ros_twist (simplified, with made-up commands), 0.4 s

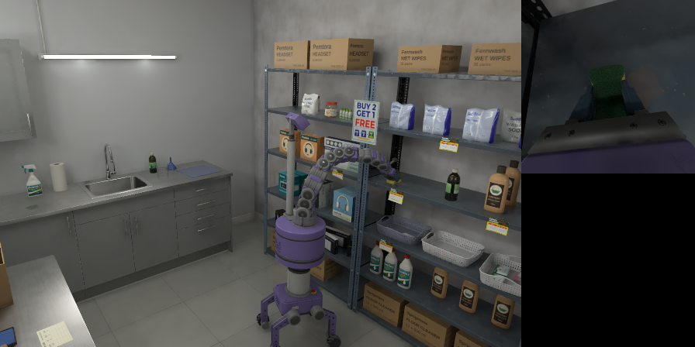R 724 31 1175, 69 25 -68, 35 -94 1, 46. Base. Camera -876 -2172 2003, 25 92 -30, 96 -26 0

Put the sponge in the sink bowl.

twist: {linear: {x: -0.044, y: -0.026, z: 0.062}, angular: {x: 0.00, y: 0.00, z: 0.00}}
gripper: {position: 0.045}
cmd_vel: {linear: {x: 0.000, y: 0.000}, angular: {z: 0.000}}
